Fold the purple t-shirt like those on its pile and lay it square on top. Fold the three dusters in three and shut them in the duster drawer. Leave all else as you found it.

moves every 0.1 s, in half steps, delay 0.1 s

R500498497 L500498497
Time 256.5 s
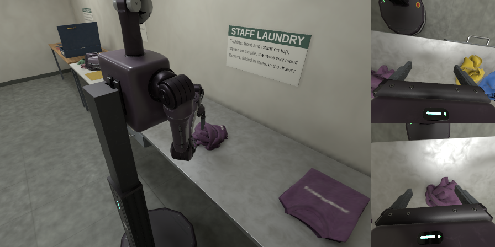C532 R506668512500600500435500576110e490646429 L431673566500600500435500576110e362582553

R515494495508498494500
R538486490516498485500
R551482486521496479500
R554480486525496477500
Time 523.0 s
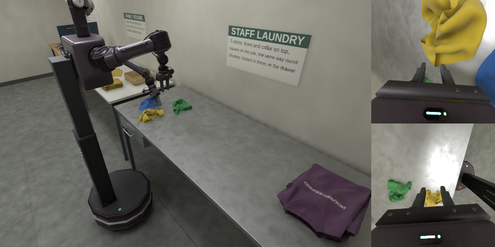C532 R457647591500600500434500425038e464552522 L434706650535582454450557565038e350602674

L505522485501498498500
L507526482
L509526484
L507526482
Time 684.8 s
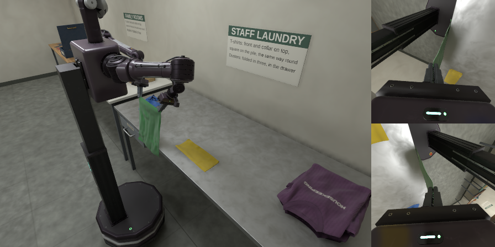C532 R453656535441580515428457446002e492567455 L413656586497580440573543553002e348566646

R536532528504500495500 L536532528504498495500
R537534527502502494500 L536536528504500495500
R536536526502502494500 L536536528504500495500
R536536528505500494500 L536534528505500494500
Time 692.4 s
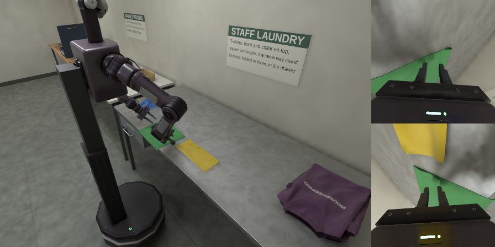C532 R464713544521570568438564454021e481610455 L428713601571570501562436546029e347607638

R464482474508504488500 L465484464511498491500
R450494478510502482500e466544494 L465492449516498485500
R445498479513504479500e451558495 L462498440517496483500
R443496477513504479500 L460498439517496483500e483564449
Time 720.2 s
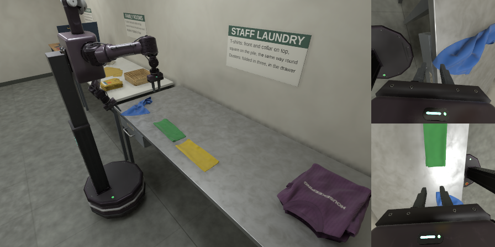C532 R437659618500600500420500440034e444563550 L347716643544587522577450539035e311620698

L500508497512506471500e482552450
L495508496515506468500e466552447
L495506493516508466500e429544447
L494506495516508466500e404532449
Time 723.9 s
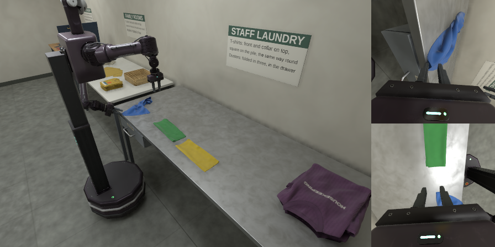C532 R438659618500600500420500440034e444563550 L353717645583547529545412516020e277634675

hold
hold
L501500498495498512500
L503500500492498525500
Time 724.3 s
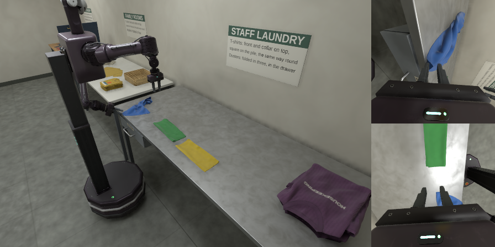C532 R438659618500600500420500440034e444563550 L354718646583549529546413516020e277634675

L503500503491498529500
L500500500488498529500
L500500497488498526500
L498502499490498523500
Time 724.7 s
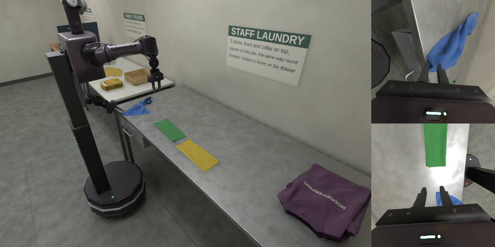C532 R438659618500600500420500440034e444563550 L354718646569567526563426524020e276630681

L500504500492498522500
L500502500490500523500
L498502499490500523500
L498502499490498523497
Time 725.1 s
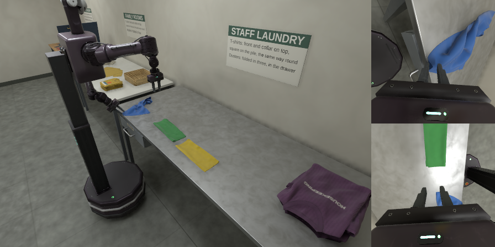C532 R438659618500600500420500440034e444563550 L355719646556580521575440529020e277627685

L500504497489498525500
L500506497488500526500
L500506497488502529500
L496504499489502528500
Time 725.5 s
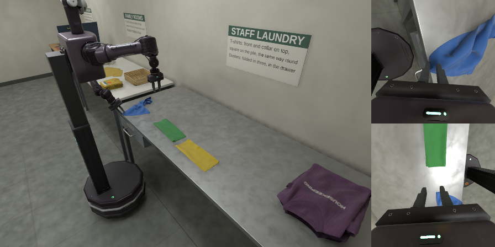C532 R438659618500600500420500440034e444563550 L355720646536592514586461534017e277624689

L494502500493500518500
hold
hold
hold
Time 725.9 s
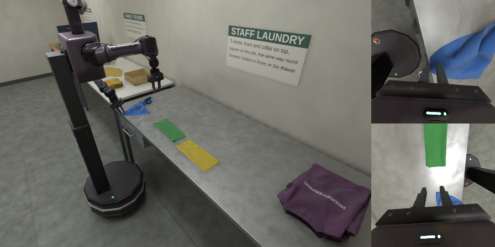C532 R438659618500600500420500440034e444563550 L354720646529595511588469535017e277624689

L497500497500500500497
L497502497
L495502496
hold
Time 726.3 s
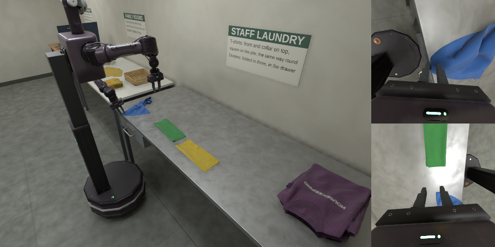C532 R438659618500600500420500440034e444563550 L354721646529595511588469535017e277624689

L495500496500500500497
L494500498500500500497
L494502498500500500497
L496502499500500500497
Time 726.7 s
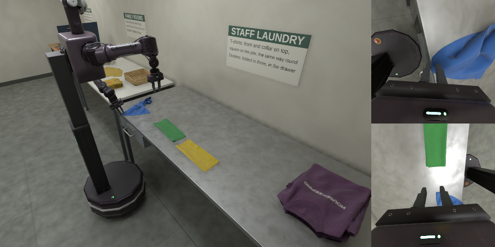C532 R438659618500600500420500440034e444563550 L353721645529595511589469535014e277624689

L497500497
L498498499500500500497
hold
L498500499500500500497
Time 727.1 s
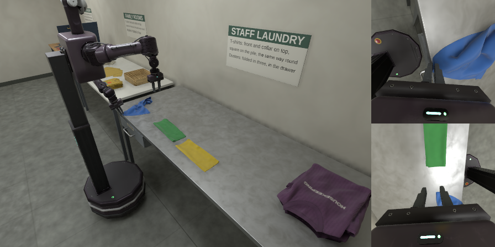C532 R438659618500600500420500440034e444563550 L353721645529595511589469535006e276624689

hold
hold
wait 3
Le514496512
Le529490525
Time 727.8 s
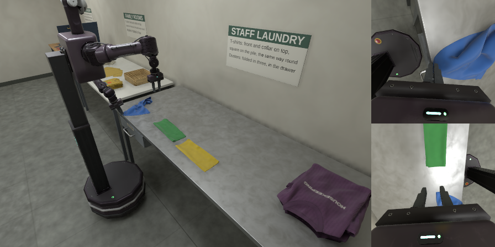C532 R438659618500600500420500440034e444563550 L353721645529595511589469535002e276624689

L500498500e538488530
Le541486530
Le543486529
Le545484528
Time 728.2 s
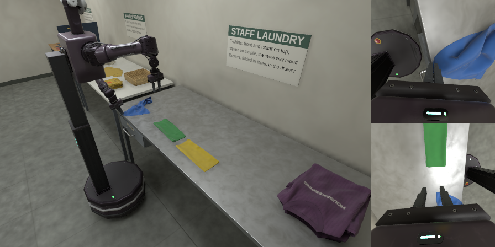C532 R438659618500600500420500440034e444563550 L353721645529595511589469535002e284622695

Le546484524
Le547484522
Le551484520
Le552482519
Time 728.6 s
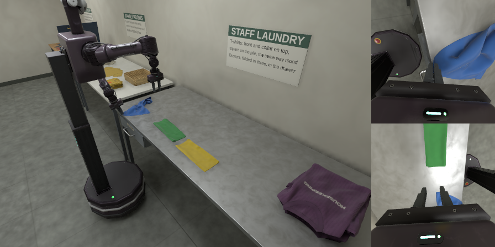C532 R438659618500600500420500440034e444563550 L353721645529595511588469535002e294618700

Le554482514
L497500497e555480513
Le559480511
L500494500e549480508
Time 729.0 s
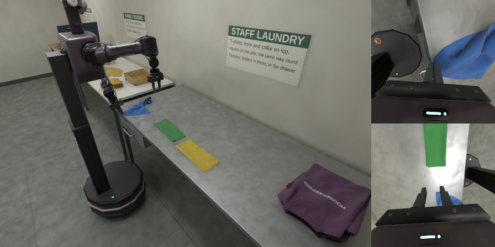C532 R438659618500600500420500440034e444563550 L353721645529595511589469535002e306614703

L503478503499498504500e512484508
L507462504498494509506e481492507
L509456505498492509500
L512454505496494507500
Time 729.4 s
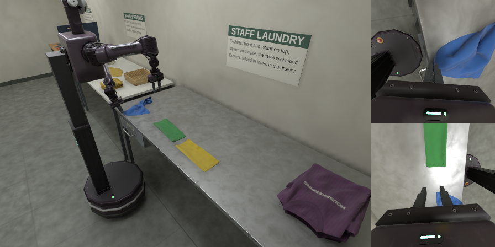C532 R438659618500600500420500440034e444563550 L354717646526596511589472537002e310610705

L522444508495492509500
L528436511495492512500e505508497
L531432513495492512500e531502498
L534432513495490512500e551490502
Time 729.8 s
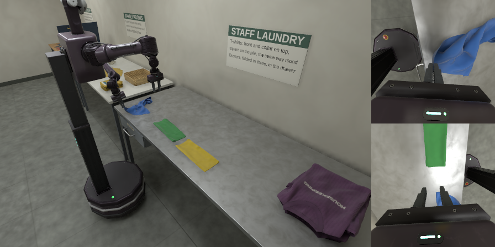C532 R438659618500600500420500440034e444563550 L359705647519598508588479543002e307611705

L534432513495490512500e564472505
L531434510495492512500e570454510
L526436507497494510500e566442512
L523438504496494507500e556440509
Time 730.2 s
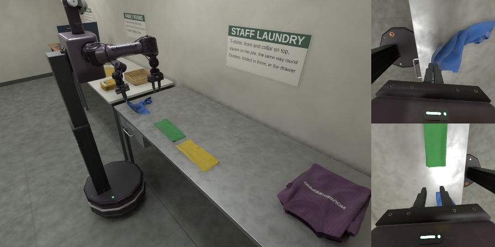C532 R438659618500600500420500440034e444563550 L367688651510599505586489550002e322602707

L521440503498494506500e542450507
L521442503498494506500e537448506
L524440502496494505500e537438503
L523440504496496505500
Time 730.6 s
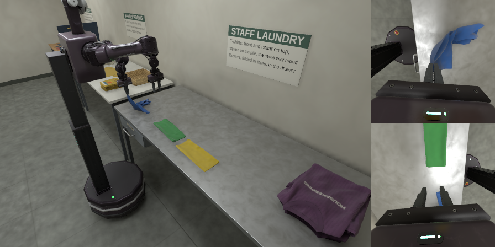C532 R438659618500600500420500440034e444563550 L372677651506600504584493554002e329593708

L521440503496496505500e521452500
L521440503496494505500e523440498
L523440504499494504500e523426498
L524440502499496504500e522420495
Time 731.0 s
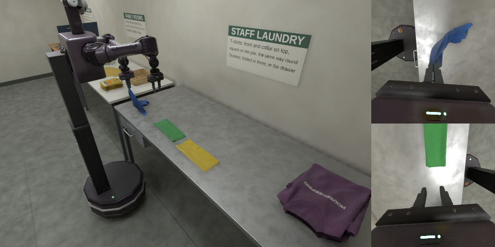C532 R438659618500600500420500440034e444563550 L377663652502600501582498557002e334581709

L521440497e518416492
L518438494499498502500e512418486
L518434494e507422485
L518436494e504420480
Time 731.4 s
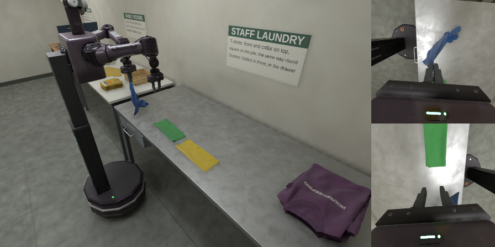C532 R438659618500600500420499440034e444563550 L382650652500600501581500559002e338562706

L517436496e500420476
L518436494e497424473
L518436494e492424469
L518436494e491432468
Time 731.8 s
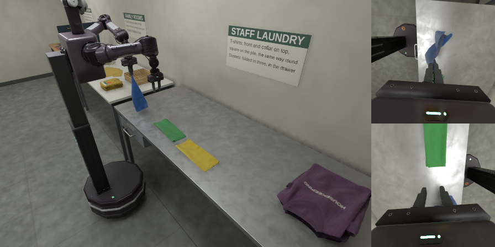C532 R438659618500600500420500440034e444563550 L387636651500600500581500559002e338545701

L518436494e491440468
L515444495e492448469
L507468498e494472482
hold
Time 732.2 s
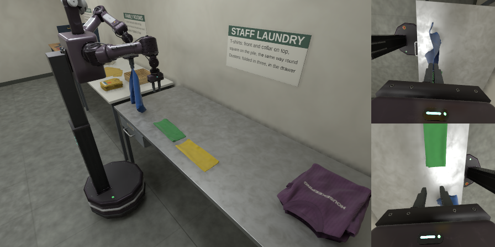C532 R438659618500600500420500440034e444563550 L391623650500600500581500559002e335531694

hold
hold
hold
hold
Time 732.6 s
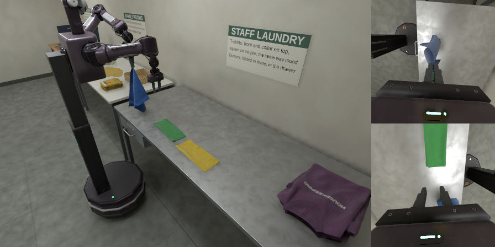C532 R438659618500600500420500440034e444563550 L392622650500600500581500559002e335530693

hold
hold
hold
hold
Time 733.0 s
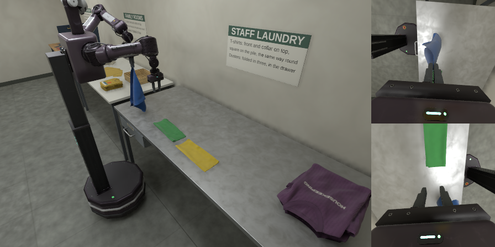C532 R438659618500600500420500440034e444563550 L391622650500600500581500559002e335530694

hold
L496500502
hold
hold
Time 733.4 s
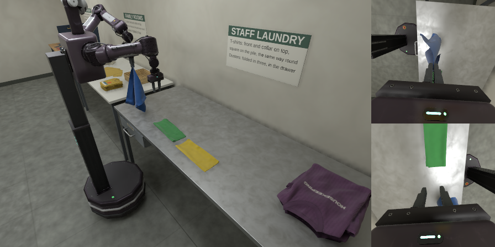C532 R438659618500600500420500440034e444563550 L391622650500600500581500559002e334530694

L497498500
hold
hold
hold
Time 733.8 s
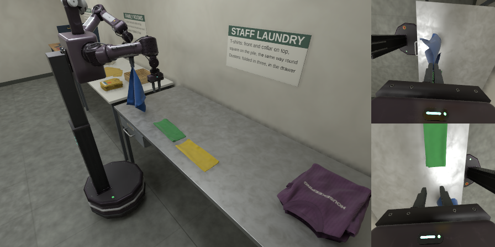C532 R438659618500600500420500440034e444563550 L391622650500600500581500559002e334530694

hold
hold
hold
hold
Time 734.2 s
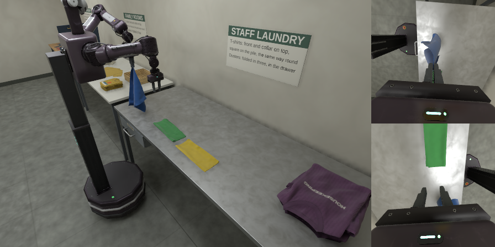C532 R438659618500600500420500440034e444563550 L391622650500600500581500559002e334530694

hold
hold
hold
hold
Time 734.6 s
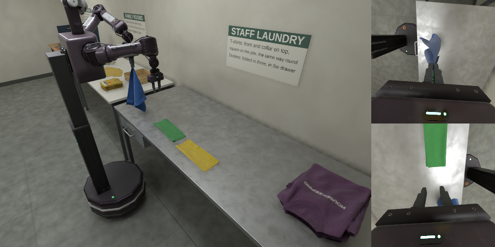C532 R438659618500600500420500440034e444563550 L391622650500600500581500559002e334530694

hold
hold
hold
hold
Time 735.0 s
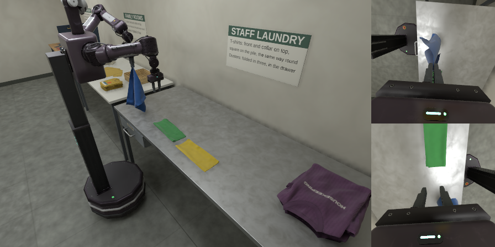C532 R438659618500600500420500440034e444563550 L391622650500600500581500559002e334530694

hold
hold
hold
hold
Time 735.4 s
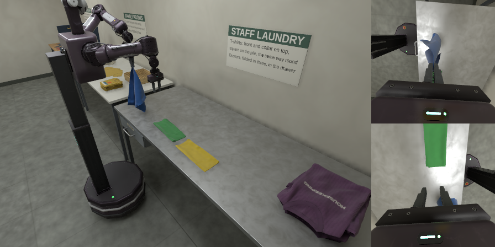C532 R438659618500600500420500440034e444563550 L391622650500600500581500559002e334530694

hold
hold
hold
hold
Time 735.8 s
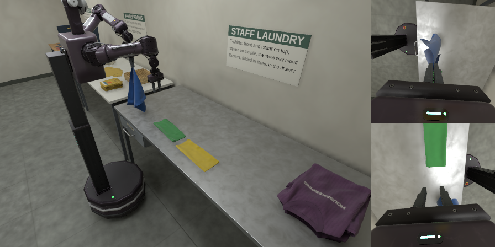C532 R438659618500600500420500440034e444563550 L391622650500600500581500559002e334530694

hold
hold
hold
hold
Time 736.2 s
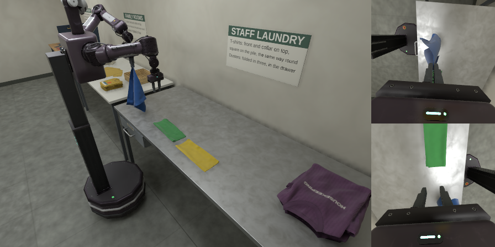C532 R438659618500600500420500440034e444563550 L391622650500600500581500559002e334530694

hold
hold
hold
hold
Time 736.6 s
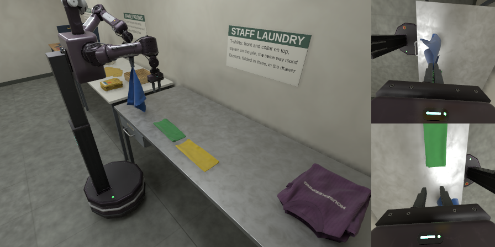C532 R438659618500600500420500440034e444563550 L391622650500600500581500559002e334530694

hold
hold
hold
hold
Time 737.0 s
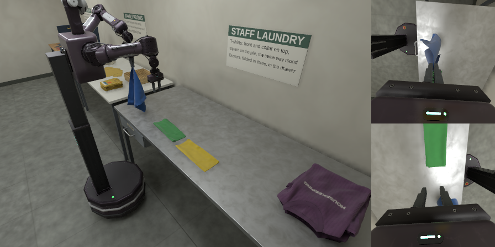C532 R438659618500600500420500440034e444563550 L391622650500600500581500559002e334530694

hold
hold
hold
hold
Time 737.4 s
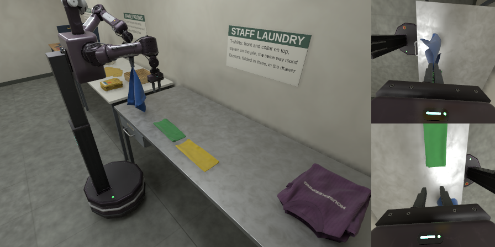C532 R438659618500600500420500440034e444563550 L391622650500600500581500559002e334530694

hold
hold
hold
hold
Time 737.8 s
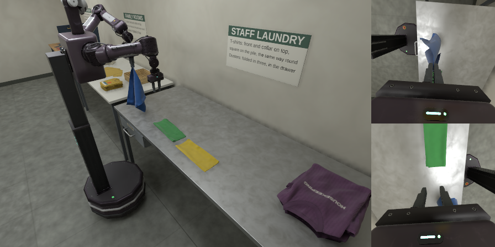C532 R438659618500600500420500440034e444563550 L391622650500600500581500559002e334530694

hold
hold
hold
hold
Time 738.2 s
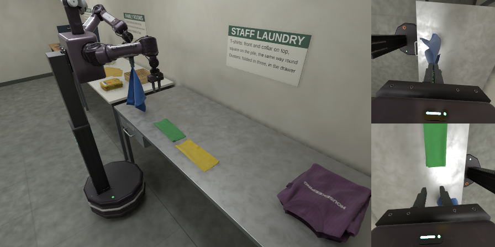C532 R438659618500600500420500440034e444563550 L391622650500600500581500559002e334530694

hold
hold
hold
hold
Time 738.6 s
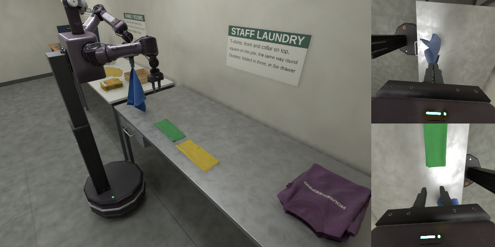C532 R438659618500600500420500440034e444563550 L391622650500600500581500559002e334530694

hold
hold
hold
hold
R490504499506496505500 L497498500500512500500
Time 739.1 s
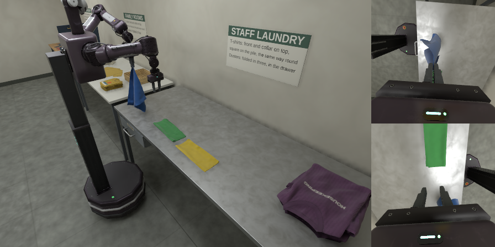C532 R438659618500600500420500440034e444563550 L391622650500600500581500559002e334530694

R483510501512492510500 L497498500500526500500
R480512501512492513500 L498500499500530500500
R480512501512490513500 L497500497500528500500
R482512503514490512500 L497498500500528500500
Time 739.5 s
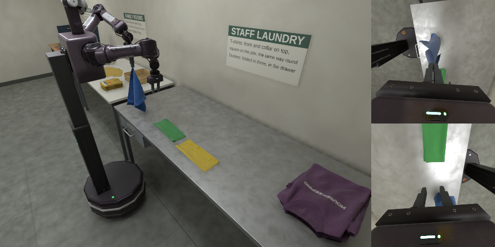C532 R434662619490599508424498435034e444566544 L392622650500600500591500542002e334529693

R482512503514492512500 L496498502500530500500
R480512504514492512500 L497498500500530500500
R479512503512490513500 L497500500500530500500e500492494
R480512501512490513500 L497500500500530500500
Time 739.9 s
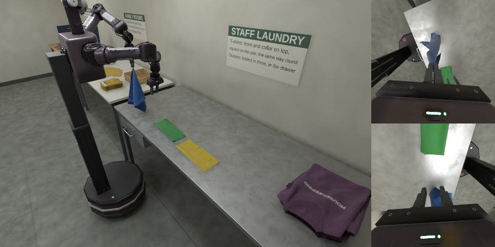C532 R431665619482597516428498430034e444569539 L392622650500600500597500523002e334529693

R482512500514492512500 L497498500501528498500
R480510501514492512500 L497498500500528497500
R480510501512490513500 L497498500498530499500
R480510504512490513500 L496498502500530500500
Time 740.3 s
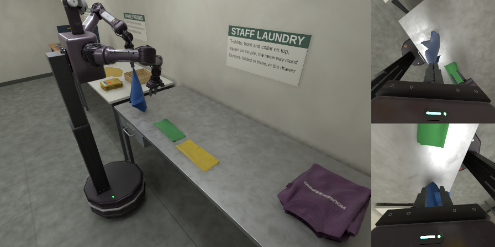C532 R428667620471593524433499425034e443572535 L392622650501600500600499501002e333527692

R479512503514490515500 L496500502500528500500
R476512503514492515500 L497500500500528500500
R471512506511492515500 L496498499500530500500e502490491
R468512509510490516500 L496498499500530500500
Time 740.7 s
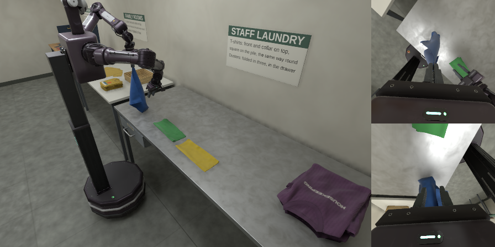C532 R422670621458585531440500420034e442576532 L392622650500600500597500475002e333526691

R468514509510490516500 L494500500500528500500
R469514508510490516500 L496500502500528500500
R469512508510490516500 L497498500500530500500
R469512508508492518500 L498498499500530500500
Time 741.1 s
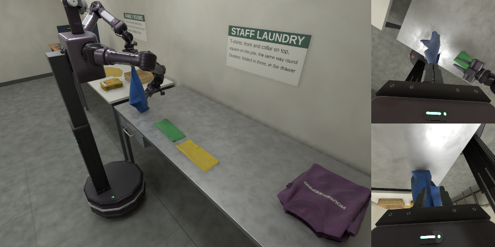C532 R417673623447578533446499416034e442579534 L392622651500600500590500457002e333525690

R469512508510492516500 L497498500500528500500
R469512508510490516500 L496498499500528500500
R469512508510490516500 L496500499500530500500
R469512508511490518500 L496500502500530500500e499492492
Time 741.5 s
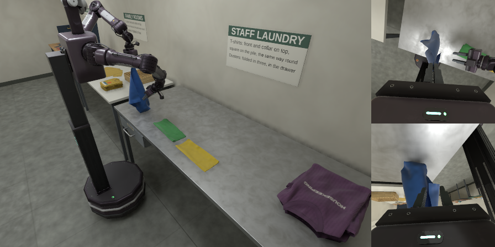C532 R411676625435568534452498412034e443584538 L392622650500600500579500438002e333524690

R469512508511490518500e499518528 L496498502500528500500
R471512506510492516500 L497498500500528500500
R474510506508492515500 L497500500500528500500
R482506503505494510500
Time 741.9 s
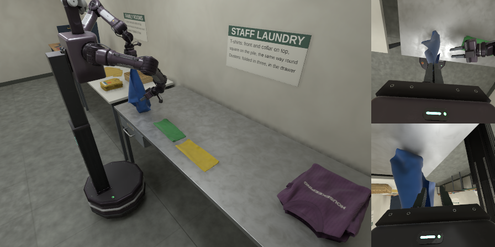C532 R405679626424556534458500409034e442588543 L392622651500600500563500422002e332522688

L496498499498506499500
hold
L496498499501500498500
hold
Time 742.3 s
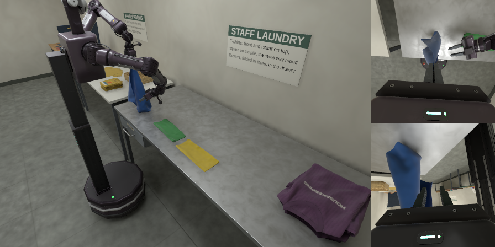C532 R404680627422553534460500408034e442590545 L391622651500600500559500419002e332522688

hold
hold
hold
L497498500
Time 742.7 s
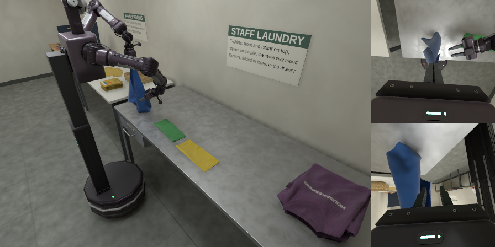C532 R404680627422553534460500408034e442590545 L391622651500600500559500419002e332522688

R496500502
hold
hold
R497498500
